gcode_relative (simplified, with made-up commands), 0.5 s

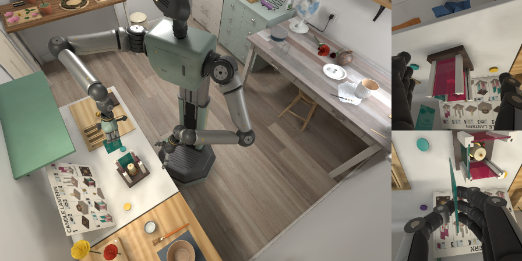R 490 -202 1097, 27 -1 -96, 40 91 11, 0, tips 0 -10 145, 23 6 146, 0 5 147, -23 5 146. L 403 46 969, 35 -36 -86, 76 65 4, 126, tips 0 76 145, 23 -74 147, 0 -74 147, -23 -74 147. Base. Camera 819 434 2105, -49 -21 -84, -44 90 3

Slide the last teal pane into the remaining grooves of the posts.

T1 G91 G1 X42.8 Y115.5 Z-1.1 A-0.1 B4.1 C1.8 S0.0
T2 G91 G1 X0.1 Y1.1 Z-0.1
